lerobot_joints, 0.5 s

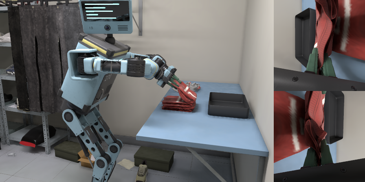R joints 118 16 -100 111 32 -73 -1, 554 43 979, 78 26 -57, 53 20 82, 8. L joints 97 53 -78 128 31 -66 -25, 554 162 980, 78 -24 -57, -55 17 -82, 9. Torso joints 413. Base. Camera 785 -1577 1361, -29 93 -25, 96 30 0
{"right_j1.pos": 117.7, "right_j2.pos": 16.2, "right_j3.pos": -100.0, "right_j4.pos": 111.3, "right_j5.pos": 31.6, "right_j6.pos": -73.4, "right_j7.pos": -0.9, "right_grip.pos": 8, "left_j1.pos": 97.4, "left_j2.pos": 52.6, "left_j3.pos": -77.6, "left_j4.pos": 128.0, "left_j5.pos": 31.3, "left_j6.pos": -66.2, "left_j7.pos": -24.8, "left_grip.pos": 8, "t1.pos": 412.7, "forward.pos": 0.0, "left.pos": 0.0, "turn_left.pos": 0.0}

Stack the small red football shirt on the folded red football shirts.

{"right_j1.pos": 113.7, "right_j2.pos": 16.3, "right_j3.pos": -103.1, "right_j4.pos": 115.3, "right_j5.pos": 19.9, "right_j6.pos": -76.7, "right_j7.pos": 5.1, "right_grip.pos": 5, "left_j1.pos": 90.7, "left_j2.pos": 54.4, "left_j3.pos": -78.9, "left_j4.pos": 132.0, "left_j5.pos": 17.6, "left_j6.pos": -64.3, "left_j7.pos": -19.1, "left_grip.pos": 5, "t1.pos": 412.7, "forward.pos": 0.0, "left.pos": -0.1, "turn_left.pos": 0.0}
